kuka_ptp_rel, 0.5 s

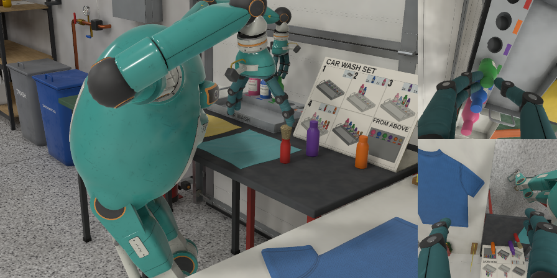R joints -48 92 97 115 -60 103 66, 289 -429 1115, 14 16 -98, -77 63 0, 126, tips 0 -75 146, 12 74 147, -12 74 147. L joints 75 104 -67 75 -75 82 -132, 424 629 943, -1 4 -100, -55 -83 -3, 20, tips 0 20 145, 12 -15 146, -12 -18 147. Torso joints 437. Base. Camera 218 -1568 1468, -3 94 -34, 100 3 -1

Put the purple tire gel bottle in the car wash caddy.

R: PTP_REL {A1 0.00, A2 0.06, A3 0.03, A4 0.00, A5 0.01, A6 0.00, A7 0.07}
L: PTP_REL {A1 3.33, A2 1.58, A3 4.48, A4 11.88, A5 -0.91, A6 5.10, A7 14.87}
L: GRIP(51.3)
L: SET_thumb({thumb_x 0.0, thumb_y 13.8, thumb_z 0.1})
L: SET_index({index_x 0.0, index_y -16.8, index_z 0.0})
L: SET_middle({middle_x 0.0, middle_y -14.4, middle_z 0.1})
